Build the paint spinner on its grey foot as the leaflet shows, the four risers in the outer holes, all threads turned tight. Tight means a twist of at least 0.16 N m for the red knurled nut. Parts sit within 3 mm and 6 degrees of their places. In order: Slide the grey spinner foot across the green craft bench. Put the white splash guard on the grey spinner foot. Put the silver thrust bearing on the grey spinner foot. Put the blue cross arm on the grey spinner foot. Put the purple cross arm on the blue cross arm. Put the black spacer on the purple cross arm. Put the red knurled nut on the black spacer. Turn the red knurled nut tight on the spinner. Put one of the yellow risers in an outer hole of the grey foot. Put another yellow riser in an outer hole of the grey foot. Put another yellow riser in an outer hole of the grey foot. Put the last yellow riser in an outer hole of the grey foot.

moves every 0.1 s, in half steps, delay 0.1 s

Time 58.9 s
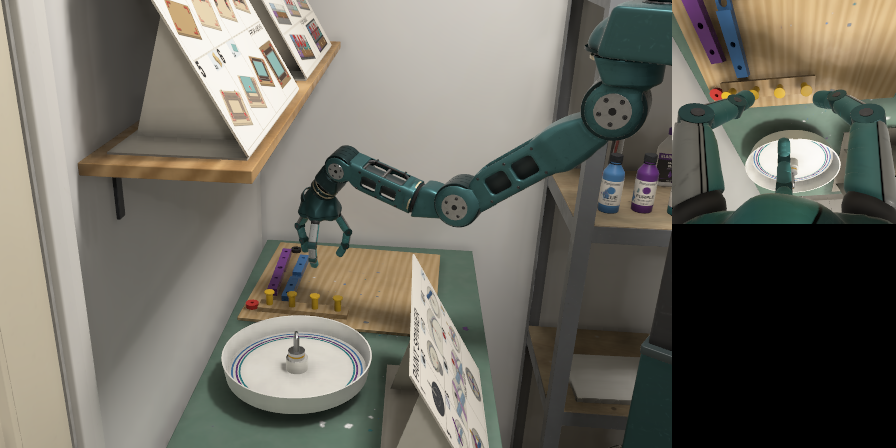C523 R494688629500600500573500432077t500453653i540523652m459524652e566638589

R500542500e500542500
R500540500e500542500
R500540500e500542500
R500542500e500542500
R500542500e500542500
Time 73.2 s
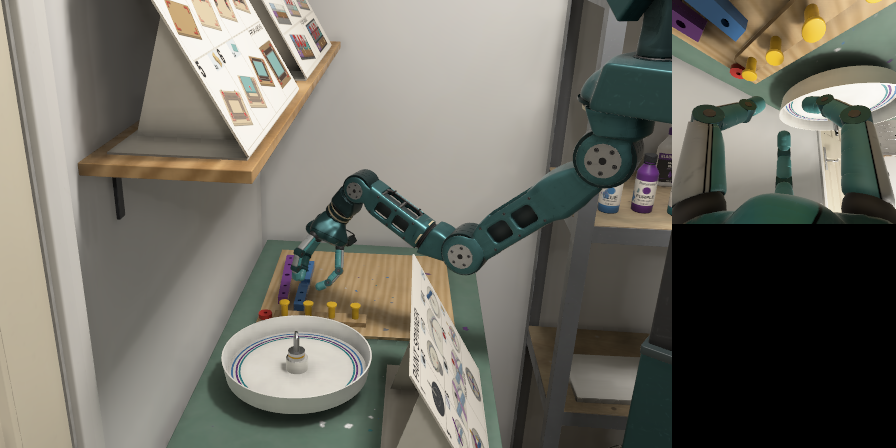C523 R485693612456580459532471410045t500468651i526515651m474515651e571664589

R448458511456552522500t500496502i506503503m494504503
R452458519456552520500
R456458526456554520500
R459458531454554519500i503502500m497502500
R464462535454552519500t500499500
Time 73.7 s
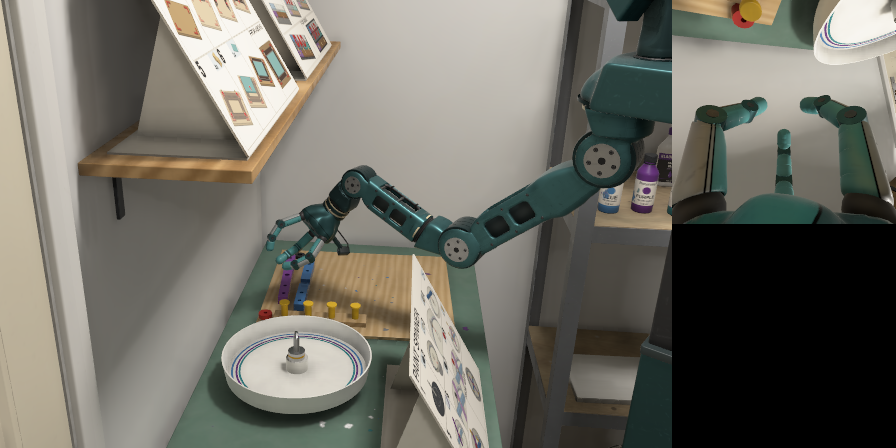C523 R470680616420548464496436424047t500468652i527516653m472516653e570661592

R467462540454552519500
R471466546453552517500
R476470551453552517500
R483474554453552517500
R489480555454552515500
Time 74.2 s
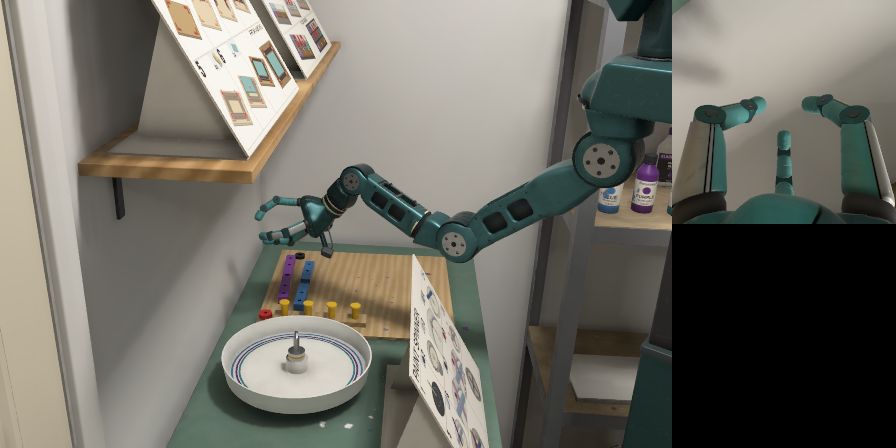C523 R462671627404525488482411459049t500467652i528516652m471517652e569659594

R493482556452550514500
R499486558452550514500
R503492557452550514500
R508500557452550514500
R513506554450550514500
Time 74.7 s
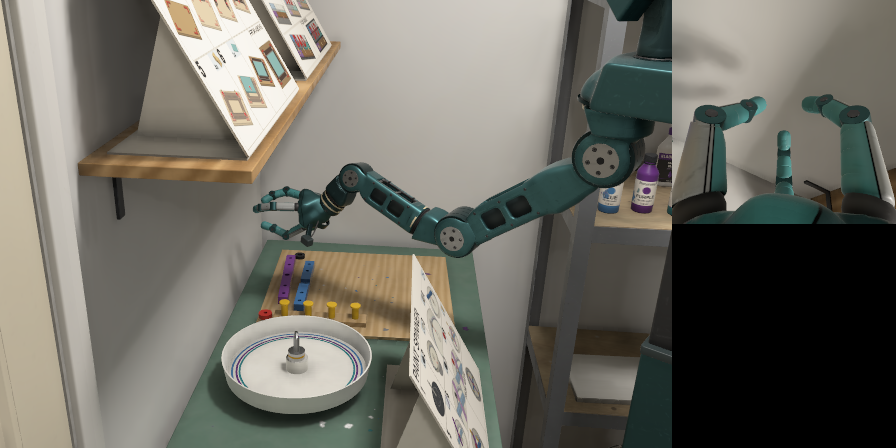C523 R461666643404514526487401509049t500467652i528516652m471517652e568657596

R515510553450550514500
R521514548450550512500
R524518545450550512500
R526524539448550511500
R527528534448550511500
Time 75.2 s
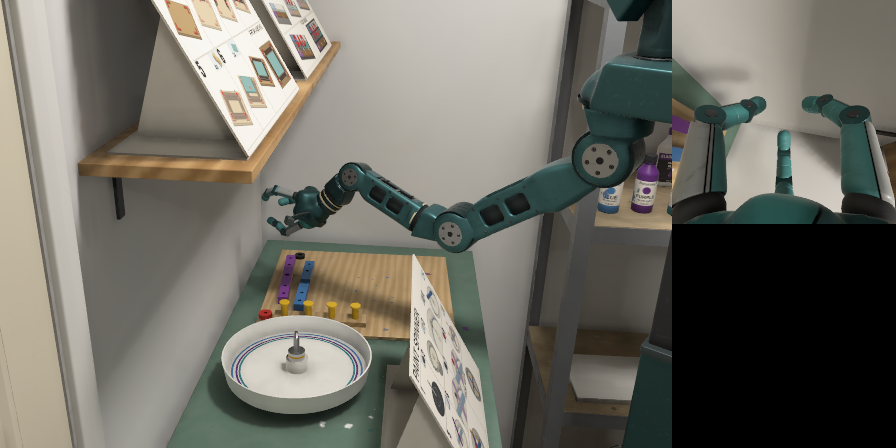C523 R467670659424525560517418555049t500467652i528516652m471517652e567655598

R529532528448548511500
R529534521448548511500
R529536513446548511500
R529536507446548511500
R529538501446546511500
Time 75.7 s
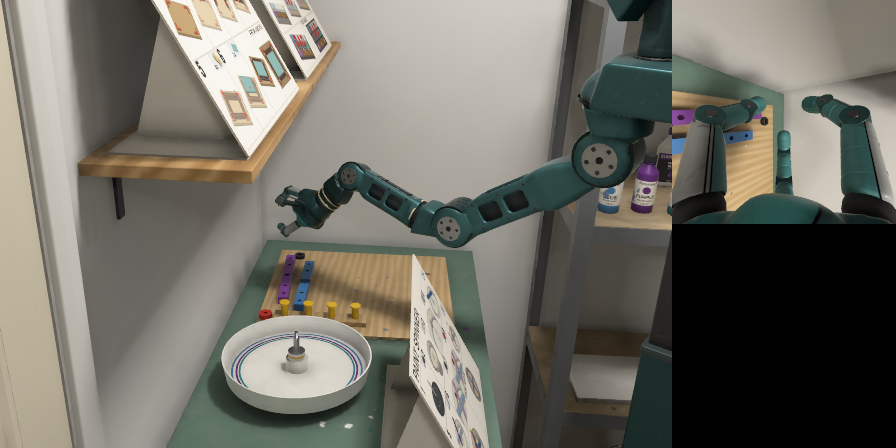C523 R475680665451551570553454571049t500467652i528516652m471517652e567653600

R526538496447546509500
R524536489447546509500
R522536482447546509500
R520534477445546508500
R515530471445546508500
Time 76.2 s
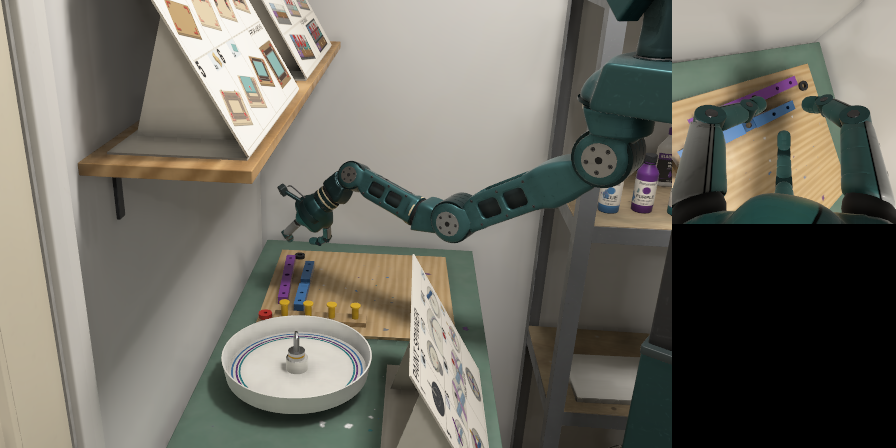C523 R482689662470577557581488557049t500467652i528516652m471517652e567651601

R512526468445546508500
R509524463445544508500
R504518461445544508500
R502516461447544509500
R498510466456536507500
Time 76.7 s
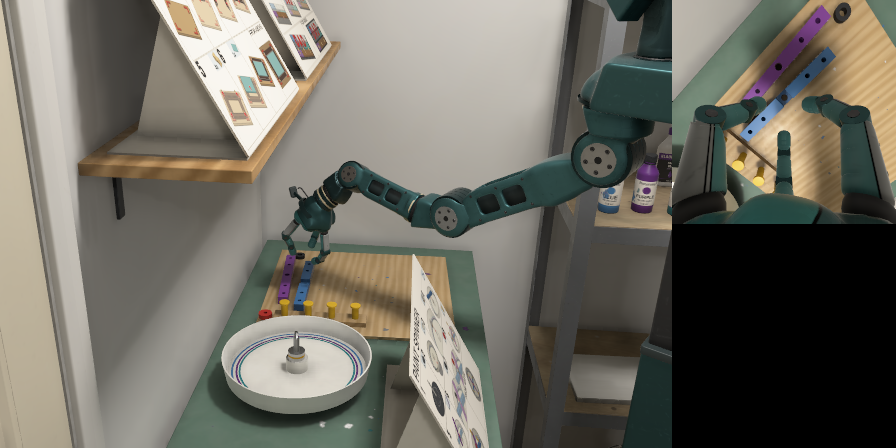C523 R485697652481596523597515518049t500467652i528516652m471517652e566649603

R499510475467526505500
R498504487482514503500
R499502496
hold
hold
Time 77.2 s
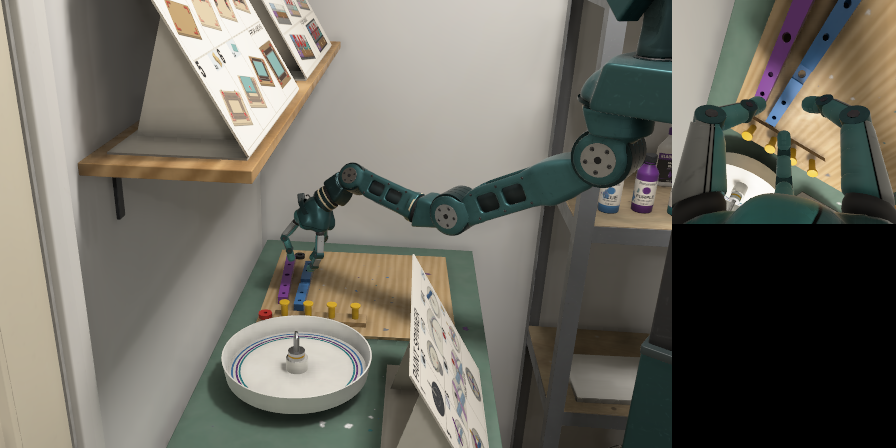C523 R484699646479598502598521493049t500467652i528516652m471517652e566649604

R500504500
R500518500e499516502
R500534500e499534502
R500546500e500544500
R500542500e500542500
R500532500e499536502
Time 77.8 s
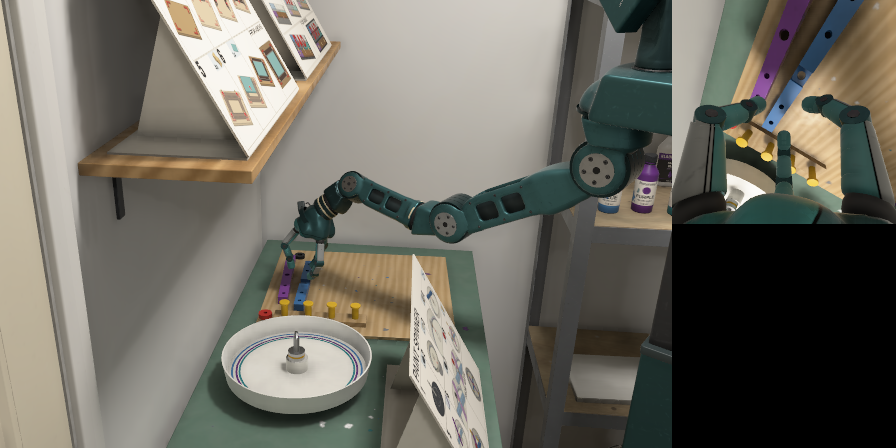C523 R485705646479598502598521494049t500467652i528516652m471517652e566654604

R500514500e499522502
hold
hold
R500502500498500499500
R500502500
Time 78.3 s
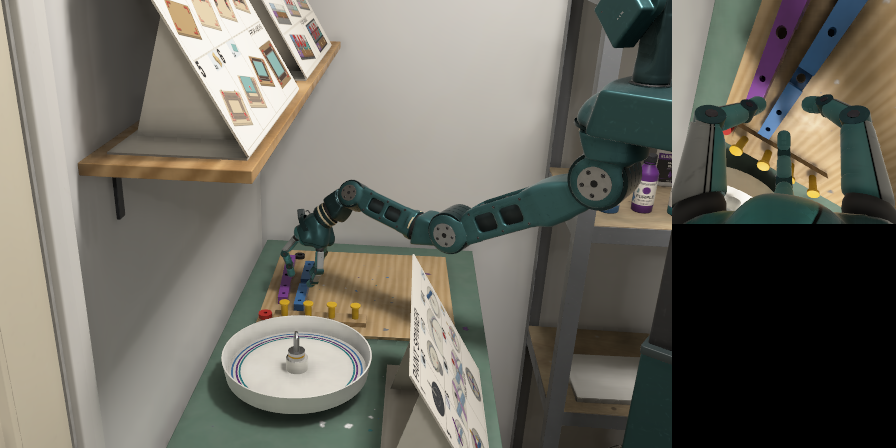C523 R484709646479598502598521494049t500467652i528516652m471517652e566659604

hold
hold
hold
hold
R502512501
R502526501
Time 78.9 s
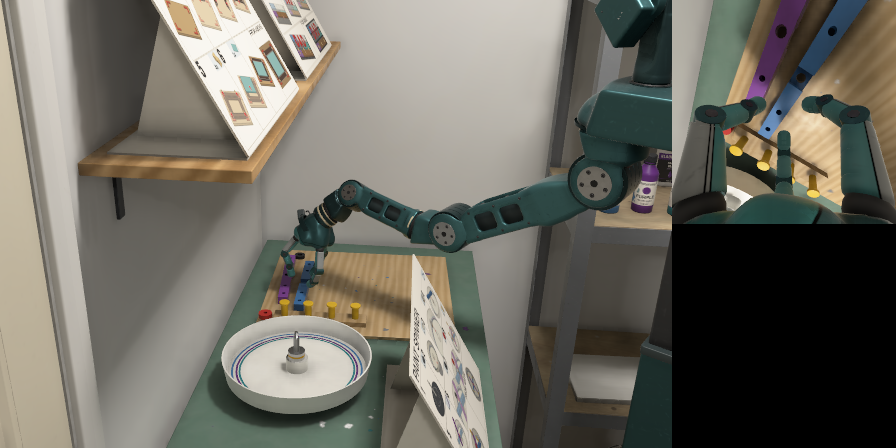C523 R484709646479598502598521493049t500467652i528516652m471517652e566659604

R502538501
R501540498
R501534498
R500524500
R500512500
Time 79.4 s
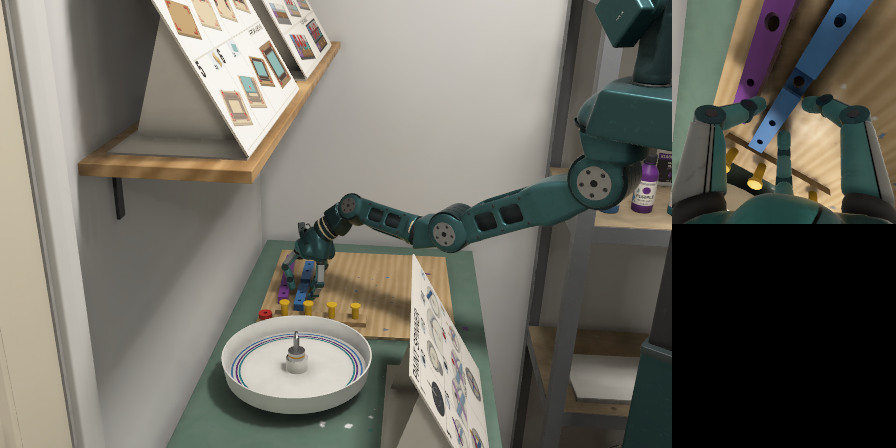C523 R485719646480598502598520493049t500467652i528516652m471517652e566659604

hold
hold
Rt500510500i495497500m505497500
Rt500507503
Rt500507502
Rt500507502
